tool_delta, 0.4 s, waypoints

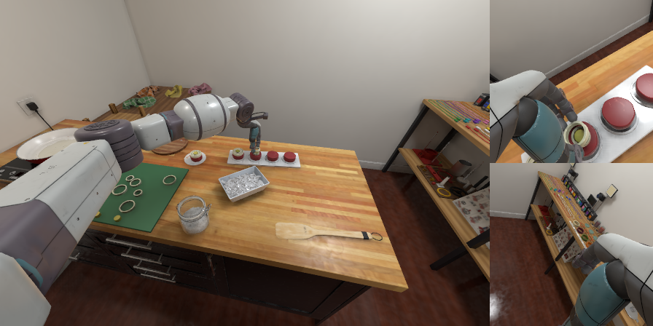R 644 218 147, 0 100 0, 85 0 53, 119, tips 21 -14 152, 30 130 154, 6 130 155. L 49 551 751, 8 97 -21, -24 -19 -95, 35, tips 20 -28 153, 31 -87 154, 6 -82 154. Base. Head 12 41. Camera 1525, 0 66 75, 100 0 0

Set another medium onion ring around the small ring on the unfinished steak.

R500500500t500500500 L500501504500500500485t502496500i499502500m500501500 B500500500
